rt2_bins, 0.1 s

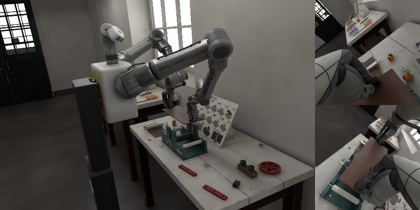R 460 -84 252, 0 0 -100, 0 100 0, 8, tips 16 35 134, 25 60 136, 6 60 135, -11 54 131. L 453 217 255, 0 1 -100, -1 -100 -1, 8, tips 16 -36 134, 22 -60 135, 6 -61 135, -11 -56 132. Base. Camera -210 -1280 794, 34 89 -31, 92 -39 -11

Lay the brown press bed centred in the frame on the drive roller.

0 128 128 121 128 129 128 255 128 128 128 128 128 128 128 128 128 128 128 128 128 128 120 128 129 128 255 128 128 128 128 128 128 128 128 128 128 128 128 128 128 128
